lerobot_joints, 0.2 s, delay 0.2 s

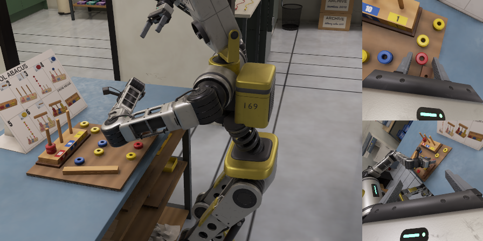R joints 80 75 -44 96 -47 88 -12, 408 -278 357, 20 79 -58, 77 -49 -40, 110. L joints 68 10 -82 95 -147 93 84, 506 -16 55, 59 5 -80, 8 -100 -1, 51. Torso joints 375. Base. Camera -242 1321 885, 28 -83 -48, -95 -30 -3
{"right_j1.pos": 79.9, "right_j2.pos": 74.6, "right_j3.pos": -43.6, "right_j4.pos": 96.2, "right_j5.pos": -47.2, "right_j6.pos": 88.5, "right_j7.pos": -11.6, "right_grip.pos": 100, "left_j1.pos": 68.4, "left_j2.pos": 10.2, "left_j3.pos": -82.0, "left_j4.pos": 95.2, "left_j5.pos": -147.5, "left_j6.pos": 93.0, "left_j7.pos": 84.3, "left_grip.pos": 46, "t1.pos": 374.7, "forward.pos": 0.0, "left.pos": 0.0, "turn_left.pos": 0.0}

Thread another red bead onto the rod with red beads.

{"right_j1.pos": 79.8, "right_j2.pos": 74.6, "right_j3.pos": -43.6, "right_j4.pos": 96.2, "right_j5.pos": -47.2, "right_j6.pos": 88.5, "right_j7.pos": -11.6, "right_grip.pos": 100, "left_j1.pos": 67.1, "left_j2.pos": 10.1, "left_j3.pos": -83.1, "left_j4.pos": 93.1, "left_j5.pos": -148.8, "left_j6.pos": 90.5, "left_j7.pos": 84.1, "left_grip.pos": 46, "t1.pos": 374.7, "forward.pos": 0.0, "left.pos": 0.0, "turn_left.pos": 0.0}
